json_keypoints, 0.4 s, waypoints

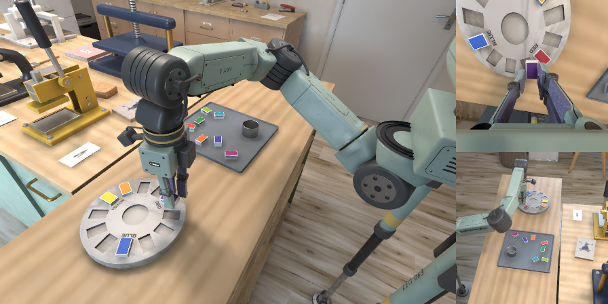R 611 271 75, 0 0 -100, 21 -98 0, 22. Base. Camera 382 518 466, 32 -69 -64, -89 -46 5
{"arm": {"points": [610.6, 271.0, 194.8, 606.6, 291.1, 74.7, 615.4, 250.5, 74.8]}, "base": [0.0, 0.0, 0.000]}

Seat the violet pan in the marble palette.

{"arm": {"points": [593.6, 319.9, 178.2, 594.6, 339.3, 58.3, 594.1, 300.6, 58.2]}}
